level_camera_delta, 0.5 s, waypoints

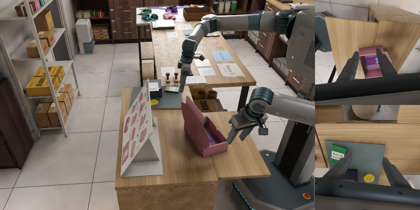R 132 813 1322, -14 99 1, -8 0 -100, 87. L 312 736 777, -10 95 29, -95 0 -32, 50. Base. Camera 938, -1 58 81, 100 1 0

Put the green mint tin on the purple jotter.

R460533619501517500500 L500500500 B500500500
